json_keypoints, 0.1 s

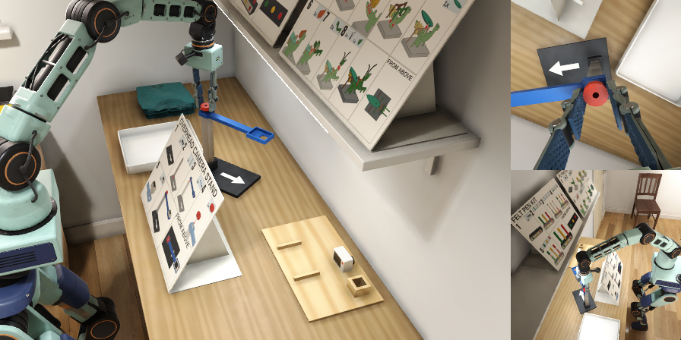R 551 358 1016, 0 0 -100, -67 74 0, 32. Base. Camera 225 -1049 1788, 27 77 -58, 95 -32 0
{"arm": {"points": [550.9, 357.6, 1136.0, 568.3, 338.5, 1015.9, 533.3, 377.0, 1016.0]}, "base": [0.0, 0.0, 0.000]}

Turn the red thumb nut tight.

{"arm": {"points": [550.0, 356.6, 1136.0, 556.0, 334.7, 1015.9, 543.1, 379.2, 1016.1]}}
